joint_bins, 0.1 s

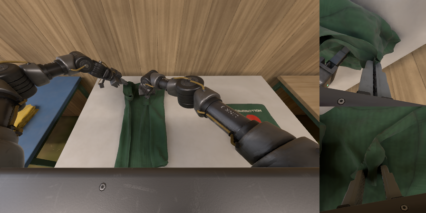R joints 73 -18 -103 35 -49 -22 131, 673 97 32, 49 11 -87, 15 -99 -4, 30. L joints 84 40 -98 80 -42 4 60, 682 237 144, 38 -45 -81, 90 39 21, 3. Torso joints 775. Base. Head 0 55. Camera 122 0 660, 57 0 -82, 0 -100 0

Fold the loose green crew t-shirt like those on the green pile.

132 134 132 143 122 122 135 69 128 128 128 128 128 128 128 0 128 128 128 128 128 128
